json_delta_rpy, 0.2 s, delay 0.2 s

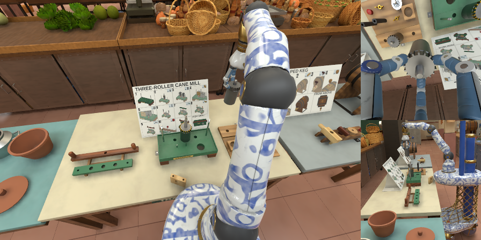R 544 -143 351, 0 -2 -100, 63 78 -1, 47, tips 0 -34 146, 26 16 146, -26 16 146. Base. Head -5 48. Camera 19 143 722, 67 -6 -74, -9 -100 0

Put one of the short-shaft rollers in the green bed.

{"arm": {"position": {"x": 2.3, "y": 46.1, "z": 8.7}, "rotation": {"roll": 0.3, "pitch": -0.1, "yaw": -0.1}, "grip": 0.23, "index": {"index_x": 1.0, "index_y": -0.7, "index_z": -0.2}}}
